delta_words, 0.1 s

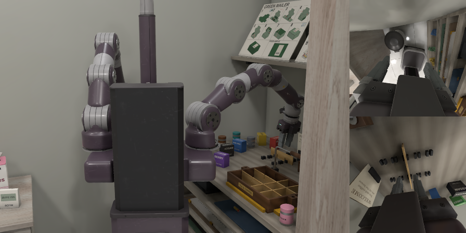R 509 523 1691, -10 97 23, -93 -1 -36, 30. L -260 472 1696, 0 100 0, 100 0 2, 94. Base. Camera 605, 0 22 97, 100 1 0

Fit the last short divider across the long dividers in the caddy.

R down 1 tipaway 0 L right 0 B500500500
